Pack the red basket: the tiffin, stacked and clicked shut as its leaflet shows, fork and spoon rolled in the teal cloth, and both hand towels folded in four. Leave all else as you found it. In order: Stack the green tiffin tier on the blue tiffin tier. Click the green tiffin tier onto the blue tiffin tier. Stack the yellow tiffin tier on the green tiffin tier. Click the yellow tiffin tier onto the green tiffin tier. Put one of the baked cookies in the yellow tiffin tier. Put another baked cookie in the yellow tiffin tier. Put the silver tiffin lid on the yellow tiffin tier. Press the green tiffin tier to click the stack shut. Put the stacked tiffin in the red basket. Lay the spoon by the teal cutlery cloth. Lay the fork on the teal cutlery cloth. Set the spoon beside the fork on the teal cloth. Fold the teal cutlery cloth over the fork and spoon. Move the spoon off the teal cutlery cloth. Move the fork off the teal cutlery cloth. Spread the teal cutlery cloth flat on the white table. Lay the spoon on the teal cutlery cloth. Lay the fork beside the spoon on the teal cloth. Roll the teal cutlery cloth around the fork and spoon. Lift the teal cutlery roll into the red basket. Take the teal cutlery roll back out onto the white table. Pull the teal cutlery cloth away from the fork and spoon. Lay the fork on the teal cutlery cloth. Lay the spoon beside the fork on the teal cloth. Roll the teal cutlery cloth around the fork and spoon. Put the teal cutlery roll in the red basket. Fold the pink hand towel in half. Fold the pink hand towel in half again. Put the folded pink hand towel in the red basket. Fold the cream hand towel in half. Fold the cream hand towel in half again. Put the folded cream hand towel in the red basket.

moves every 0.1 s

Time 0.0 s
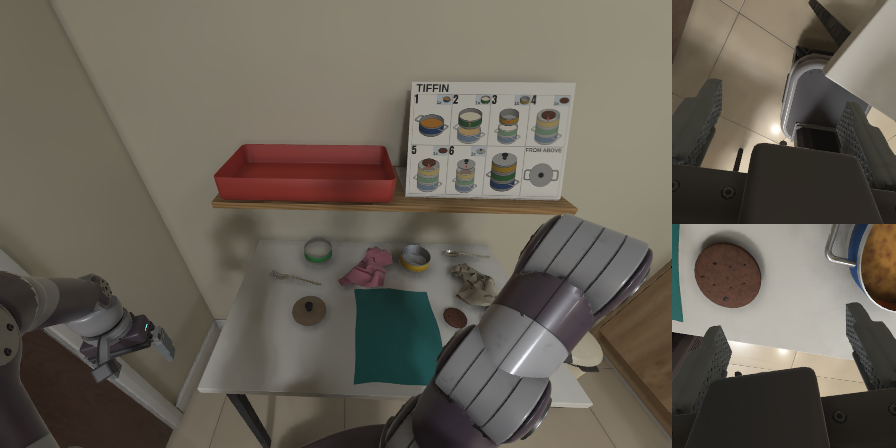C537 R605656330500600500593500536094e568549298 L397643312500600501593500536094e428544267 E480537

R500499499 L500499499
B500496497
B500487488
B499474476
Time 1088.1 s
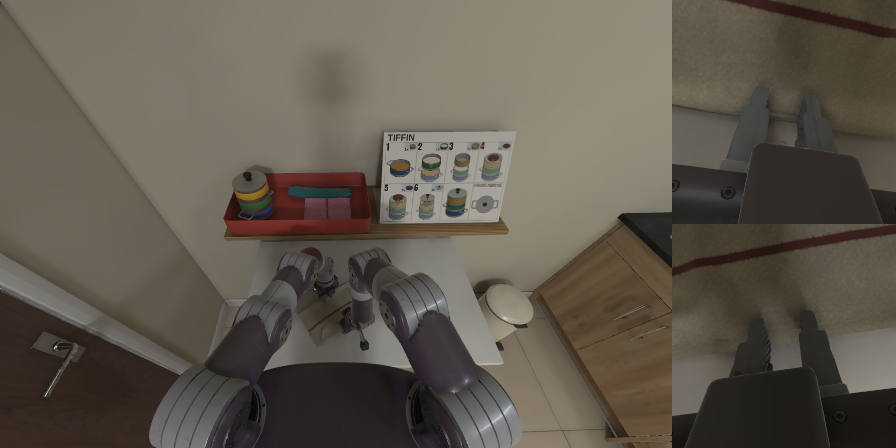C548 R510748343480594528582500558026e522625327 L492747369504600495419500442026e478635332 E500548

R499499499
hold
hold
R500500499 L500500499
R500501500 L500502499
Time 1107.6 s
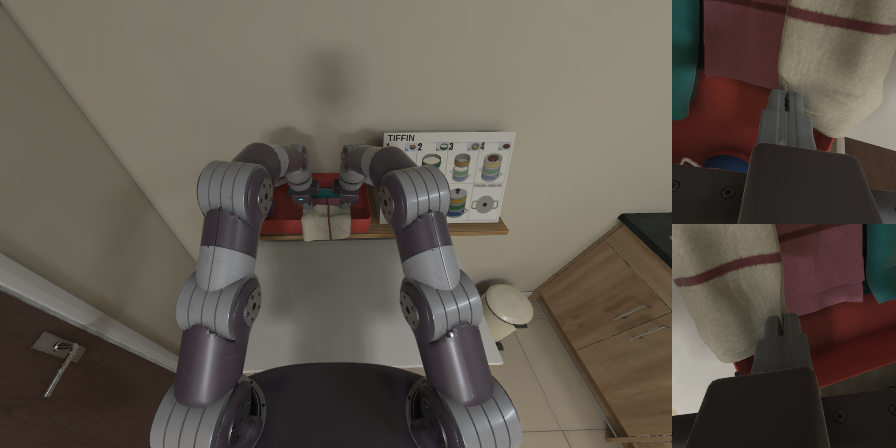C548 R507644399491597524499476597003e531565322 L479643398507597525503525403002e465562321 E500548

R500519511 L500519511
R500518512501500500500 L500518512501500500500
R501514515503500501500 L500514515503500499500
R501510519505500501500 L500511519505500499500
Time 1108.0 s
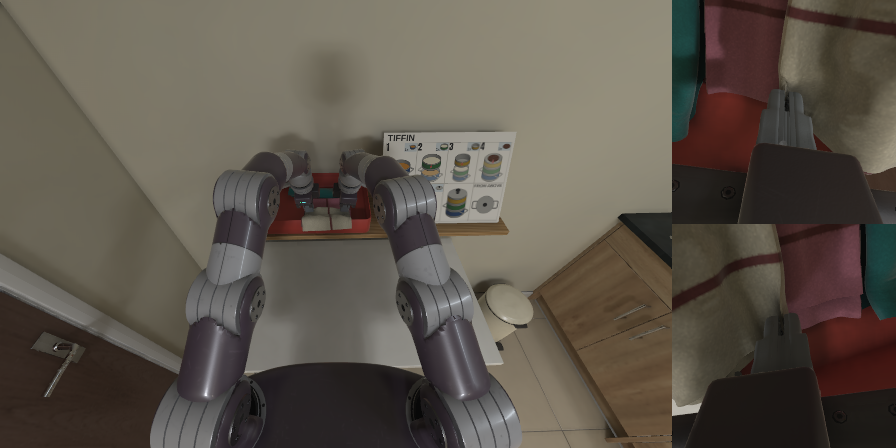C548 R507651404491597524499476597002e530574327 L478650403506597524502524403002e465570326 E500548

R500507522506500501500 L500507522506500499500
R500505523507500501500 L500505523507500500500
R500504523507500501500 L500504523507500500500
R500502522507500501500 L500503522507499499500
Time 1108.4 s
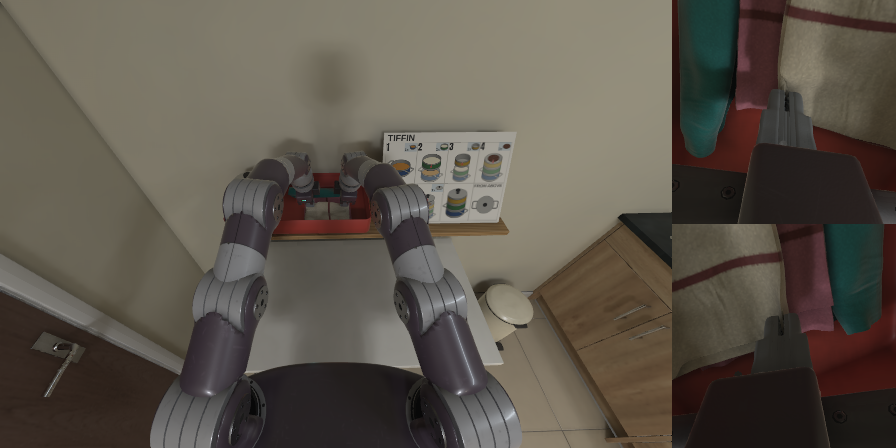C548 R507655415489594532500468595002e531582331 L478654414507594533502533406002e465577330 E500548

R501501518506500501500 L500501518506499499500
R501500513505500501500 L500500513505500500500
L500499506
R500499501
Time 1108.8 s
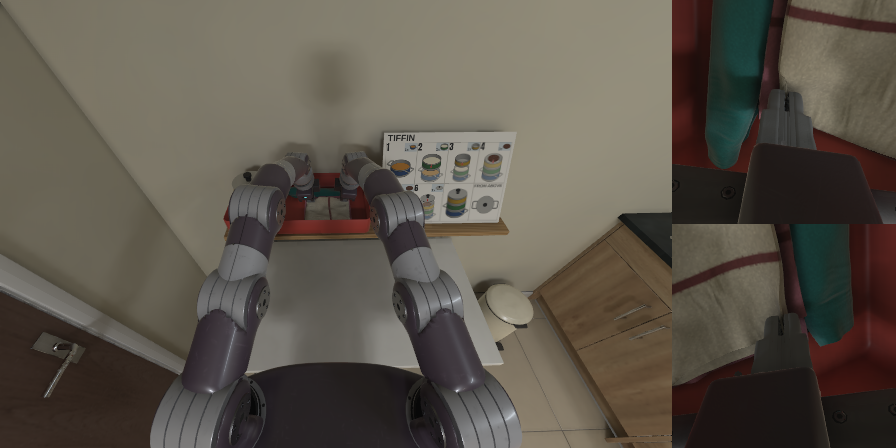C548 R507655421488592538500462592002e531587333 L478654421507592539503539408002e465582332 E500548

R500499498
hold
hold
hold
R501499498500500500513 L500499499500500500514
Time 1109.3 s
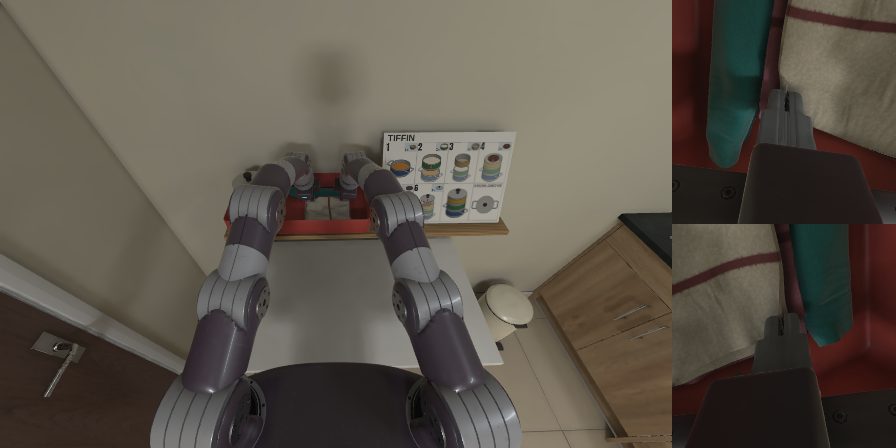C548 R507655421488592538500462592002e531587333 L478654421507592539503539408002e465582332 E500548

hold
hold
hold
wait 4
R500496497 L501495497
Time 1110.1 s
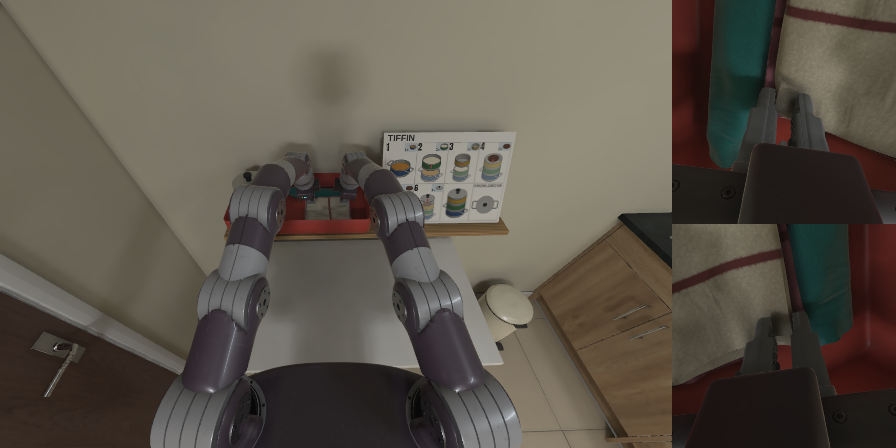C548 R507655421488592538500462592015e531587333 L478654421507592539503539408016e465582332 E500548

R500489496 L500489496501500500500
R500480493501500500503 L500480493501500499503
R501473489 L500473489
R501469484 L500469485
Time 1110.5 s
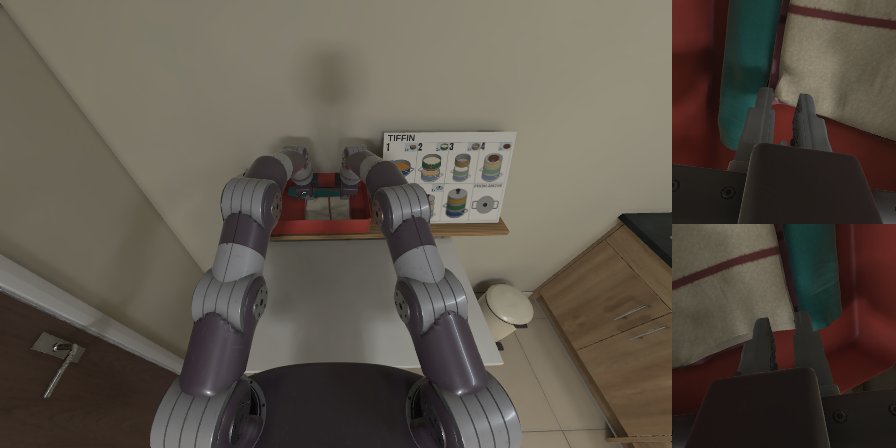C548 R507647418488591539500461592018e531580331 L478646418508591540503540408019e465576329 E500548

R500470480 L500470481
R500472477499500500504 L501472477499500500504
R500474475498500500500 L501473475
R500475474497500500505 L500475474498501500505
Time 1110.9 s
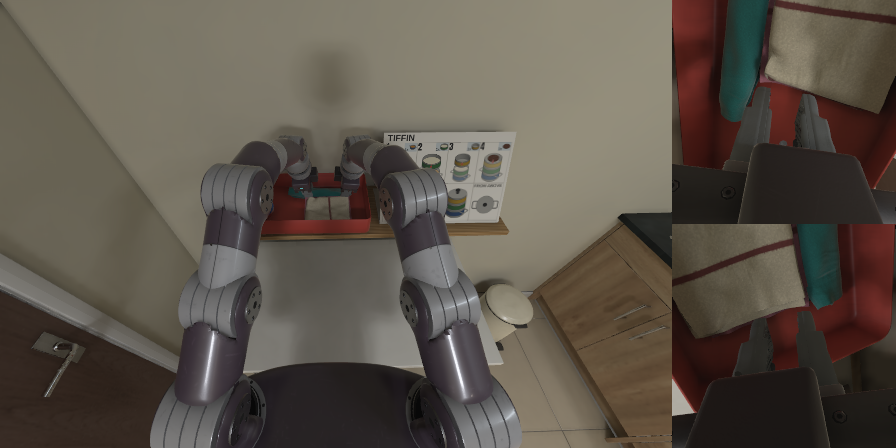C548 R507636410488592538500462592028e532567324 L478634409508592539503539408028e464563322 E500548

R500477472497500500500 L500477473497501500500
R500481474497500500500 L500481474497500500500
R500486478 L500486478497500501500
R500491486498500500500 L500491486
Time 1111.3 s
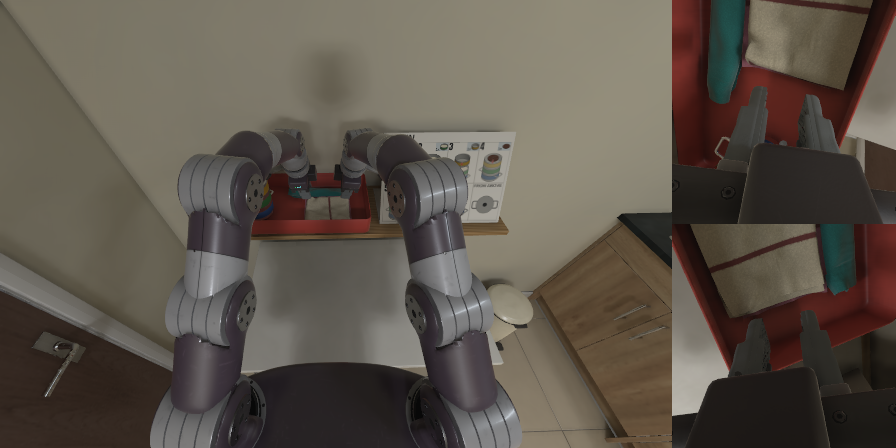C548 R507629400488593535500464593027e533557317 L478628400508593536502536407028e464554315 E500548

R500496494 L501496494499500500500
R500499499499500500503 L500499498499500500503
L500500499
L500499499500500500500
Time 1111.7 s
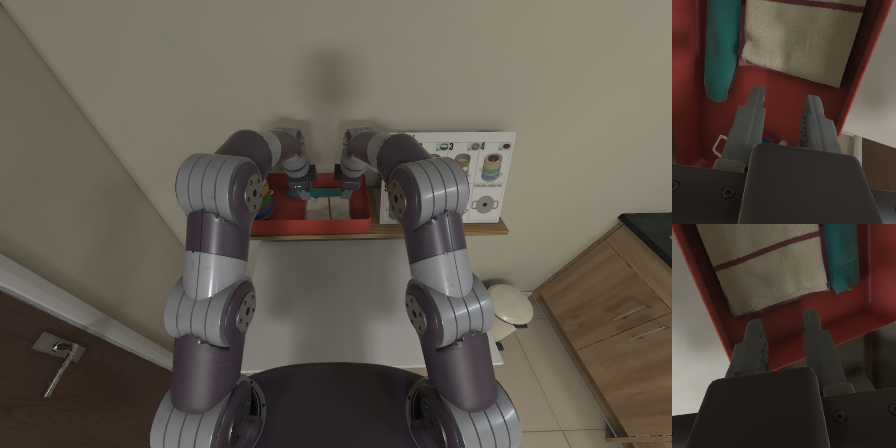C548 R507629400488593534500466594030e533557316 L478627399508593535502535406031e464554313 E500548

hold
hold
hold
R502499487499500500509 L499500488499500500509
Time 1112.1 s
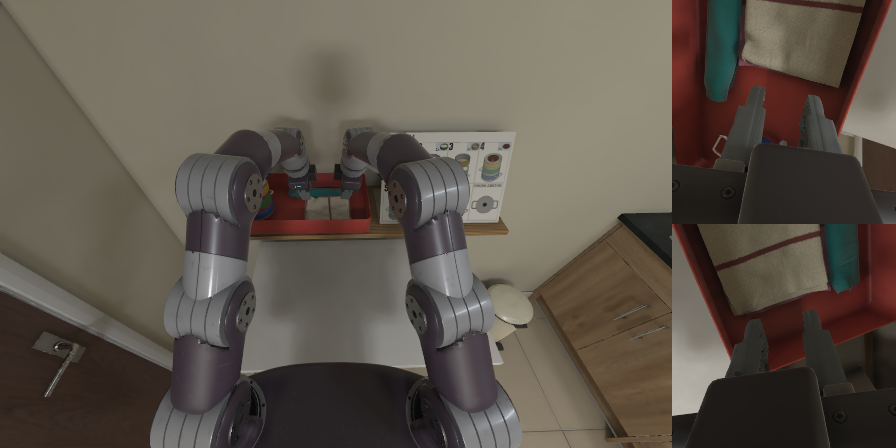C548 R507628400488593534500466594030e533556316 L478627399508593535502535406031e464554314 E500548

R503499475498500499528 L497500475498499501528
R505498460496500499500 L496498459496499501500
R507499450495500499511 L495498450495500502511
R509502446494501498500 L494502447494501502500
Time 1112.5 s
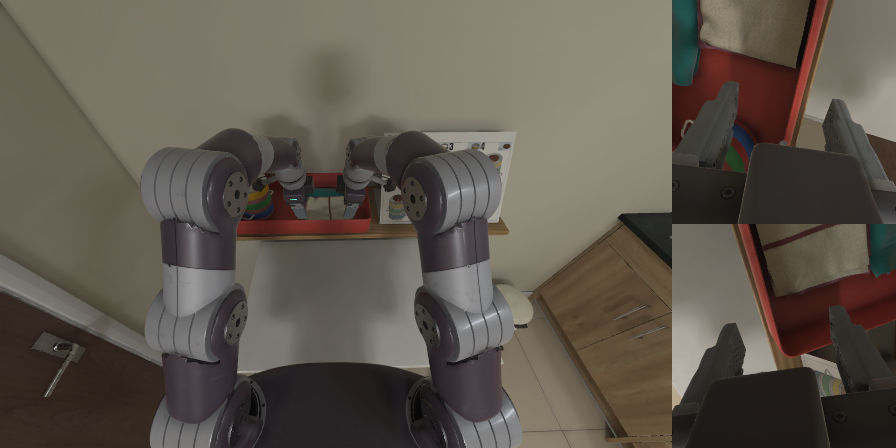C548 R510629383489595529500471596069e535548306 L477628382506595530502530405070e463546304 E500548

R511509446494502498510 L494509448494502502510
R513517448494503498500 L493517451493503502500
R514524450493503498510 L493524453493503503510
R515529454493503498500 L493528459494503503500
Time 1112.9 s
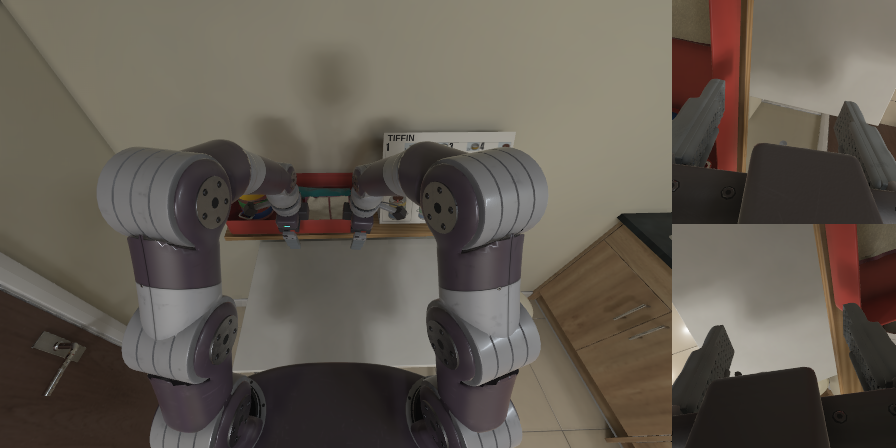C548 R514635365493597523503477597089e537541297 L474634365504597523499523403090e462540295 E500548

R515531459493504498500 L493531466494503503500
R515534465494504499500 L493533475494504502500
R515537470494504499500 L493537482494504502500
R516542474494504499500 L493542486494504501500
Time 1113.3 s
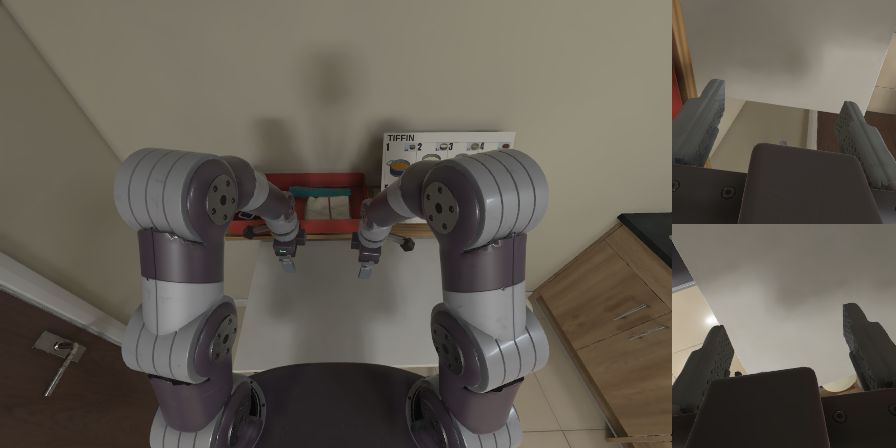C548 R522652349496599514509487599089e538542297 L471651354502599514492514401090e462542299 E500548

R516546476495504499500 L493546488495504501500
R515549479495504499500 L493548490495505501500
R513550482495504499500 L494550491496505501500
R511550486496504499500 L495549494496504501500
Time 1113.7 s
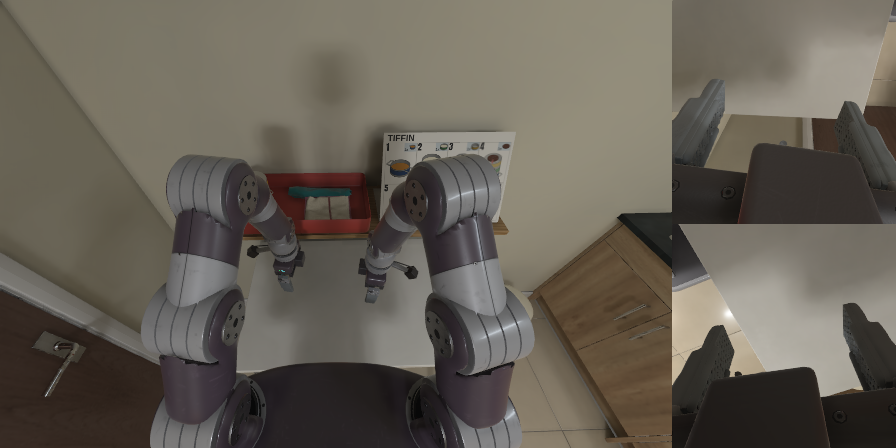C548 R527670342498600507514493599089e537550308 L468669350501600507486507401090e463553311 E500548

R508549489497504499500 L496548497497503501500
R507549492498503499500 L497549498498503501500
R507548493498503500500 L497549499499503501500
R506549494499503500500 L498549501499503500500
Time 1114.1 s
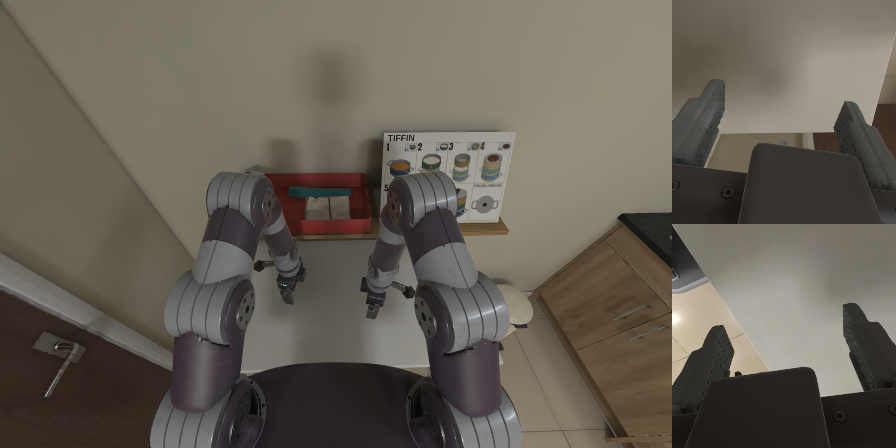C548 R531691338499600503519497598089e535566321 L467690350500600503481503402090e464568324 E500548

R506550495499503500500 L498550502499503500500
R505550496499503500500 L498551504499502500500
R503550496499503500500e500528511 L498550505500502500500e501547522
R502541497 L499541505500502500500
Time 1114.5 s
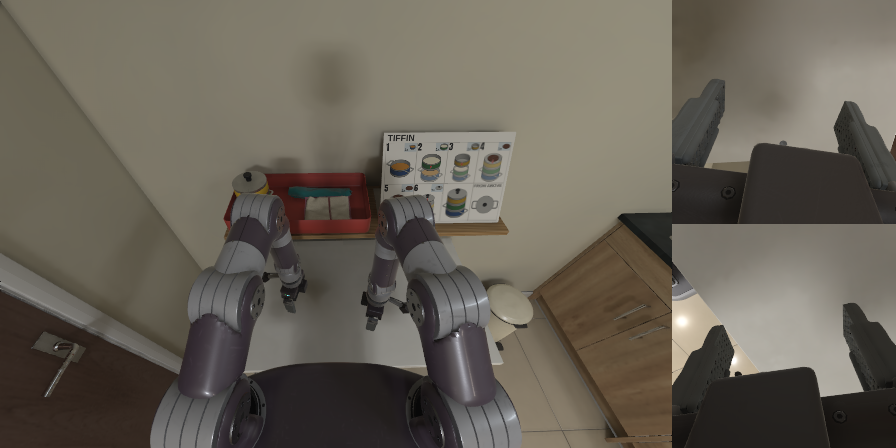C548 R533715336500600501523500597089e534586330 L466715352500600500477500403090e464588333 E500548

R501530498500502500500 L500530504500502500500
R501516499 L500515503
R500504499
hold
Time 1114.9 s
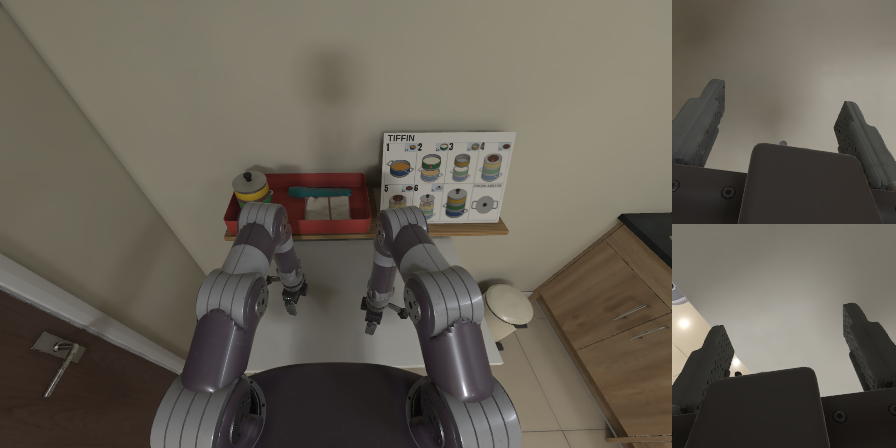C548 R533722336500600500525500597089e534595332 L466721353500600500476500403090e464596336 E500548

hold
R500499500
Re497501509
hold
